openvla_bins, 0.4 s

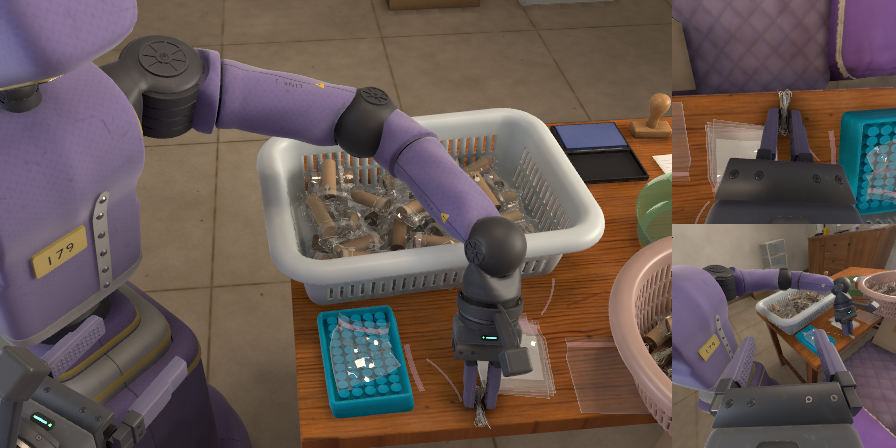R -155 98 535, 46 -56 69, 88 35 -31, 68. L 162 193 798, -3 95 31, -100 -4 4, 13. Camera 707, 0 -72 -69

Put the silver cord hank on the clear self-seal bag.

128 128 128 128 128 128 255 128 125 126 128 126 127 0
